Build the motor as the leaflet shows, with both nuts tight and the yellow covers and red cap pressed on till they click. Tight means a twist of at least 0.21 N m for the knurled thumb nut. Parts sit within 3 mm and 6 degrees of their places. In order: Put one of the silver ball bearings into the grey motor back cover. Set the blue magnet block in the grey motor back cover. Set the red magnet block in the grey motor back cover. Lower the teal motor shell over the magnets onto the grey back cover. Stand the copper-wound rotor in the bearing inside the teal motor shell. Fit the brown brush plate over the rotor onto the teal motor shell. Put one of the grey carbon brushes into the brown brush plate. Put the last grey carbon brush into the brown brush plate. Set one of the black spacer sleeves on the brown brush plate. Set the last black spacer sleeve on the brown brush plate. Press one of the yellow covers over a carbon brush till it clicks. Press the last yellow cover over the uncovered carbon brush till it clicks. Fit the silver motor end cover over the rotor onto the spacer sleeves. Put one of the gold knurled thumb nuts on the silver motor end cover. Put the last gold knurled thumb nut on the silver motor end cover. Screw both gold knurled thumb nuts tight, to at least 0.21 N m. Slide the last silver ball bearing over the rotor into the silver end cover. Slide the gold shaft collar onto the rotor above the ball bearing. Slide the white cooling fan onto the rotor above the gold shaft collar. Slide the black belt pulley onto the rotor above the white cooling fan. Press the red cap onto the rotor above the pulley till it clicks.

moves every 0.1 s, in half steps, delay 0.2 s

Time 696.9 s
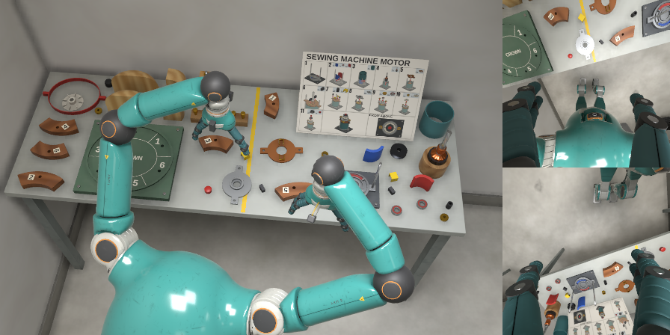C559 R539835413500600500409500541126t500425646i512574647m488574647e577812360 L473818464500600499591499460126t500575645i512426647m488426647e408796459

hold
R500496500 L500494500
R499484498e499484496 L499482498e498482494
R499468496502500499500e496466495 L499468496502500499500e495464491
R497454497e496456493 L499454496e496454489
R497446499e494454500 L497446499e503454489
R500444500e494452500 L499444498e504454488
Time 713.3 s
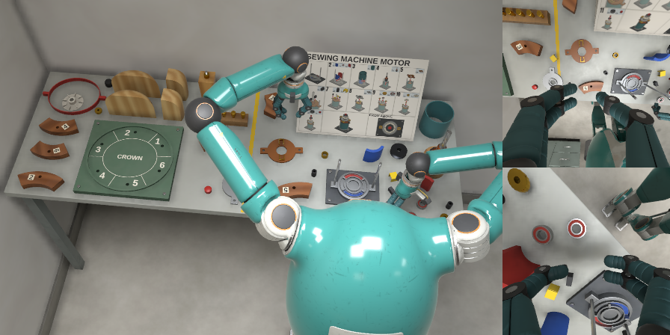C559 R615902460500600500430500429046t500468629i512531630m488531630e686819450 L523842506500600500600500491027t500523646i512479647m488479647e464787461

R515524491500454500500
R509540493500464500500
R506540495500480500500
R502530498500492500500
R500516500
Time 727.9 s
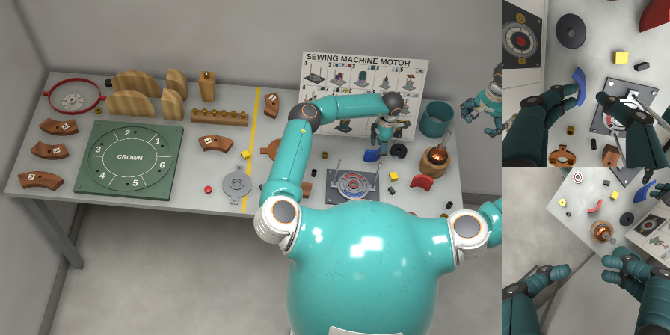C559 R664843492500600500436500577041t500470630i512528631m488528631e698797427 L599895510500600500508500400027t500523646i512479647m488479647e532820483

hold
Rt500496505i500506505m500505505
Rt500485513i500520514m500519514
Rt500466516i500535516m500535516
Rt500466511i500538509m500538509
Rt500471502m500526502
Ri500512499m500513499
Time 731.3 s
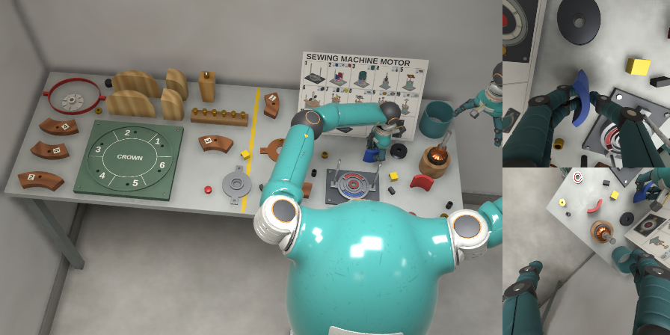C559 R663843492500600500436500577126t500425645i512574647m488574647e698797428 L599907511499600501524501403006t500510645i512487647m488487647e534827482

Lt500471481
hold
hold
Rt500509500i500492500m500491500 L500480500
Rt500512500i500488500m500488500 L500456500
Rt500512500i500489500m500489500 L498426496
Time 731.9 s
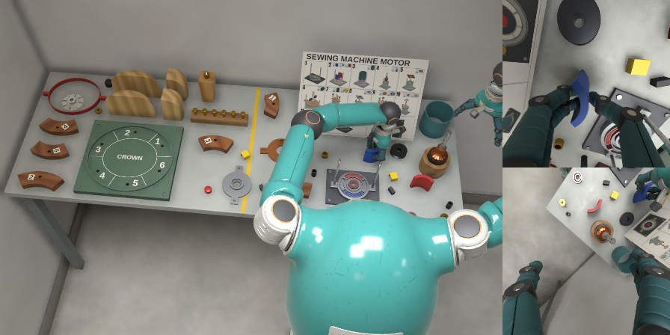C559 R663843492500600500436500577126t500427646i512572647m488572647e698797428 L599906511499600500524501403006t500510645i512487646m488487647e534827483

Rt500509499i500490499m500489499 L493406489500504500500
Rt500507500i500490500m500489500 L488398479500506500500
Rt500506500i500489500m500489500 L483398467500508502500e466428501
Rt500506500i500489500m500488500 L476404456500510502500
Rt500506500i500489500m500488500 L471410446502512500500
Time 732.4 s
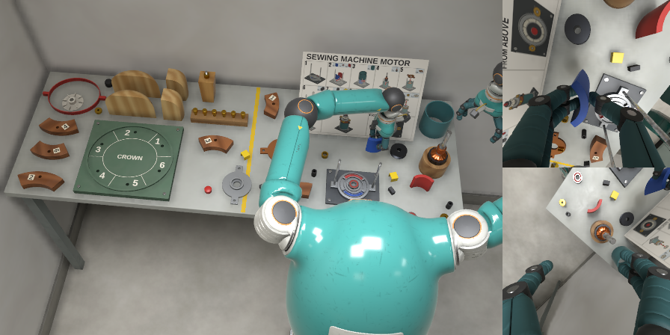C559 R663843492500600500436500577094t500443646i512554647m488553647e698797428 L597881507500600501520501402006t500510645i512487646m488487647e527811484

Rt500507500i500489500m500488500 L466418437502514500500
Rt500508500i500489500m500488500 L463428429500516500500
Rt500509500i500488500m500488500 L459446421500518502500
Rt500509500i500488500m500488500 L456466418500518502500
Rt500509500i500488500m500488500 L461500425500514500500e461484493
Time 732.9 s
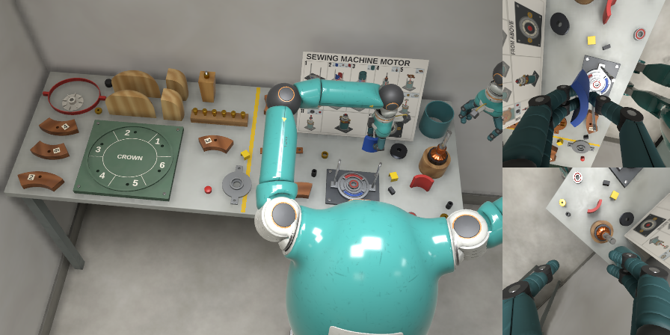C559 R663843492500600500436500577066t500453646i512537647m488535647e698798428 L587861489500600503506503400006t500510644i512487646m488487647e514796482

Rt500511500i500488500m500495500 L466536437500512500500e472504501
Rt500512500i500494500m500495500 L476572452498510500500e487528507
Rt500512500i500495500m500496500 L483596467498508500500t500472482i500527486e497548514
R500498500t500505500i500498500m500499500 L492600483500506500500e507554513
Rt500503499i500495499m500495499 L495602490e511560513
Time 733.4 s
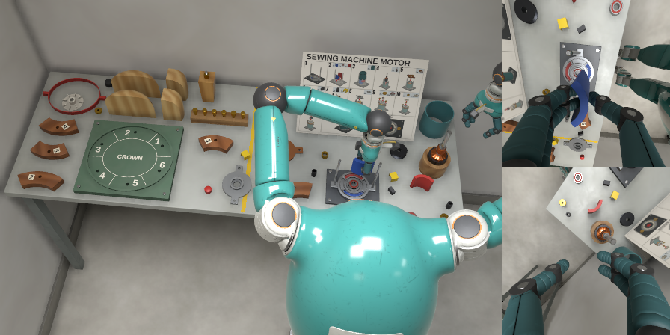C559 R663842492500600500436500577038t500469646i512524647m488524647e698797427 L579873474500600504494504400006t500510645i512487646m488487647e507800483

Rt500504500i500499500m500499500 L500584498500502500500e511548509
Rt500503499i500498499m500498499 L500564500
Rt500506499i500497499m500497499 L500542500
Rt500501500i500501500m500499500 L502524500
Rt500503500i500499500m500498500 L500512498
